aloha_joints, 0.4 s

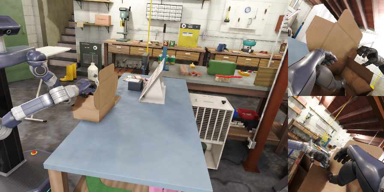R joints 21 71 -51 67 120 -61 -56, 561 58 163, 7 72 -69, 6 69 72, 47, tips 15 15 125, 21 77 125, 4 78 125, -12 78 121, -27 80 109. L joints 53 38 -38 78 114 -67 -7, 553 205 91, 4 -99 -14, -92 1 -40, 58, tips 19 -13 125, 21 -86 126, 4 -86 125, -11 -87 122, -22 -92 108. Torso joints 396. Base. Camera 1120 -826 575, -23 90 -38, 96 27 7
[0.932, 0.657, -0.662, 1.370, 1.987, -1.161, -0.125, 0.60, 0.019, -0.013, 0.125, 0.021, -0.086, 0.126, 0.004, -0.086, 0.125, -0.011, -0.087, 0.122, -0.022, -0.092, 0.108, 0.360, 1.239, -0.887, 1.177, 2.089, -1.061, -0.980, 0.49, 0.015, 0.015, 0.125, 0.021, 0.077, 0.125, 0.004, 0.078, 0.125, -0.012, 0.078, 0.121, -0.027, 0.080, 0.109, 0.396, 0.000, 0.000, 0.000]

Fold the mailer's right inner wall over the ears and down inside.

[0.933, 0.656, -0.667, 1.358, 1.978, -1.167, -0.113, 0.65, 0.015, -0.008, 0.124, 0.021, -0.086, 0.126, 0.004, -0.086, 0.126, -0.013, -0.087, 0.122, -0.027, -0.089, 0.109, 0.331, 1.202, -0.906, 1.187, 2.053, -1.012, -0.985, 0.45, 0.016, 0.019, 0.124, 0.021, 0.077, 0.125, 0.004, 0.078, 0.125, -0.012, 0.078, 0.121, -0.027, 0.079, 0.110, 0.396, 0.000, 0.000, 0.000]
